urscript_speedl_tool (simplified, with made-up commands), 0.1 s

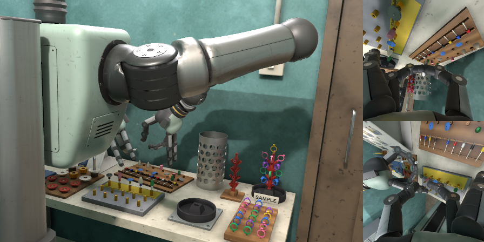R -92 324 1100, -59 77 25, 74 64 -21, 16, tips 0 -18 145, 23 103 129, 0 15 147, -23 103 129. L -159 384 1154, 50 86 0, -5 2 100, 0, tips 0 8 128, 23 -91 138, 0 -4 130, -23 -91 137. Base. Camera 500, 1 22 98, 100 -5 0

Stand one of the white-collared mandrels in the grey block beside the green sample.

right: speedl(in_tool([0.002, -0.006, 0.055, 0.00, 0.00, 0.00]), a=5)
right: rq_move(223)
right: set_thumb([0.000, 0.000, 0.000])
right: set_index([0.000, 0.000, 0.000])
right: set_middle([0.000, 0.000, 0.000])
right: set_ring([0.000, 0.000, 0.000])
left: speedl(in_tool([-0.055, -0.085, 0.004, 0.60, -0.57, 0.93]), a=5)
left: rq_move(254)
left: set_thumb([0.000, 0.000, 0.000])
left: set_index([0.000, 0.000, 0.000])
left: set_middle([0.000, 0.000, 0.000])
left: set_ring([0.000, 0.000, 0.000])
set_base([0.000, 0.000, 0.00])
